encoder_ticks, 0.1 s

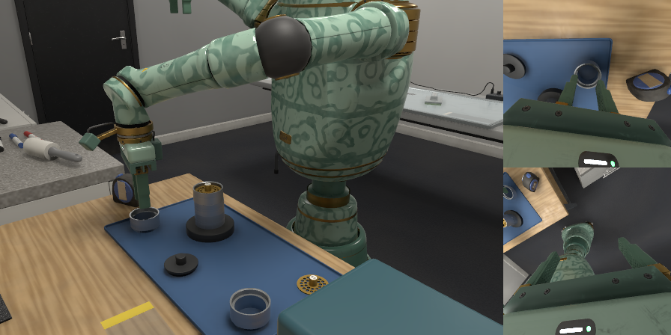R joints 137 48 -92 112 -103 135 -162, 353 -212 415, 0 0 -100, 0 -100 0, 110. L joints 95 23 -108 73 119 -87 75, 556 147 71, 0 1 -100, 0 -100 -1, 35. Torso joints 358. Base. Camera 670 907 426, -39 -84 -37, -91 42 0
3607,2599,1006,3317,877,3581,207,110,3129,2308,824,2881,3407,1061,2905,35,358,0,0,2048

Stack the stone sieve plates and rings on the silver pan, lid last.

3607,2599,1006,3317,877,3581,207,110,3118,2304,825,2874,3398,1068,2895,73,358,0,0,2048
